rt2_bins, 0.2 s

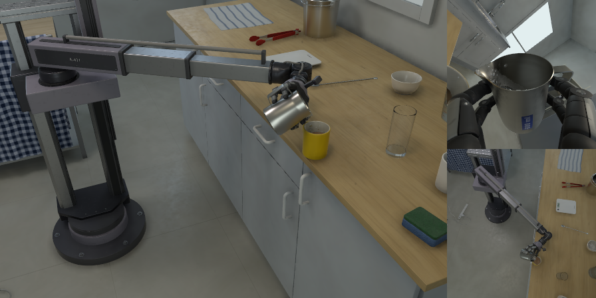R 848 622 160, 79 -61 -1, -34 -45 82, 76, tips 18 -47 147, 18 46 147, -18 47 147, -18 -49 147. Camera 1824 69 792, -78 28 -56, 36 93 -4

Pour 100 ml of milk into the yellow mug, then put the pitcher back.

0 127 124 122 143 124 128 131 128 128 128 128 128 128 128 128 128 128 128 128
